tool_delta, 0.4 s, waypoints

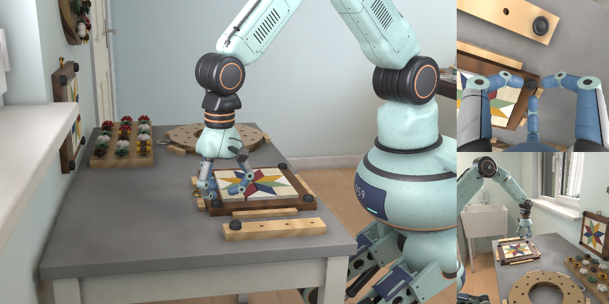R -14 391 889, 0 100 1, -100 0 0, 34, tips 0 -25 132, 21 13 132, -22 12 132. Base. Camera 443, 0 32 95, 100 -1 0

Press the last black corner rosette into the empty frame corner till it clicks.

R570471504500500477501t500500500i500500500m500500500 B500500500
